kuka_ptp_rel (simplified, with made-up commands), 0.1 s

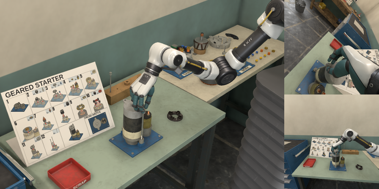R joints 21 20 101 31 -85 -14, 525 -304 206, 0 -1 -100, 94 35 0, 16, tips 15 31 124, 24 62 126, 6 62 125, -10 40 66, -21 39 59. Torso joints 449. Base. Camera 1197 760 1107, -44 -71 -56, -86 50 5

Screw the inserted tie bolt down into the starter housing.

PTP_REL {A1 3.04, A2 0.89, A3 -4.46, A4 6.33, A5 -3.49, A6 -10.85}
GRIP(15.6)
